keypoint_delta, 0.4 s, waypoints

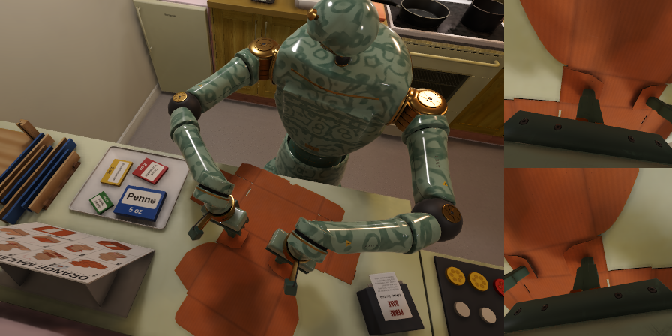R -32 692 260, 16 98 -9, -86 18 48, 0. L 100 690 189, -16 98 9, -86 -18 47, 0. Base. Camera 711, 3 82 57, 100 -4 0

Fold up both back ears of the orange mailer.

R503493500500500503500500503 L505496499503500501503499501 B500500501
